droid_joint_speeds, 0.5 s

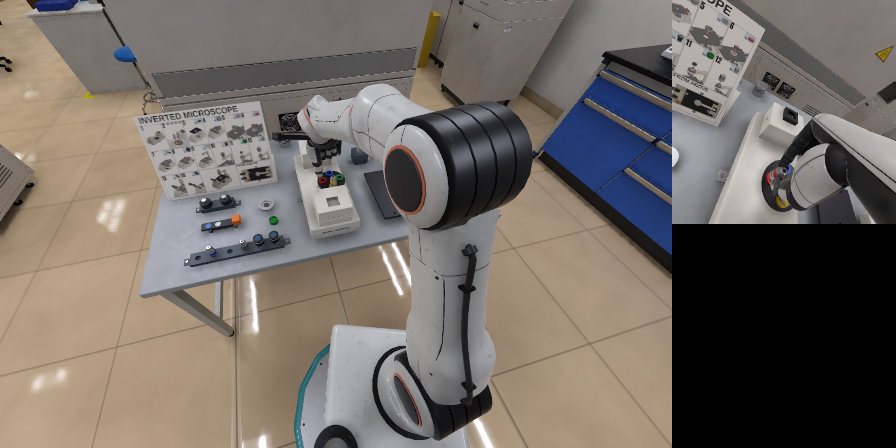R joints -27 20 98 -35 35 33, 671 277 862, -2 0 -100, 100 8 -2, 7, tips 21 47 177, 22 85 178, 10 64 89, -14 61 80, -31 59 72. Torso joints 377. Base. Camera 15 163 1434, 59 5 -80, 9 -100 0

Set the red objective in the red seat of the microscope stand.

[0.04, 0.05, 0.01, 0.01, -0.08, 0.01, 1.00, 0.000, 0.000, 0.000, 0.000, 0.000, 0.000, 0.000, 0.000, 0.000, 0.000, 0.000, 0.000, 0.000, 0.000, 0.000, 0.000, 0.000, 0.000, 0.000]
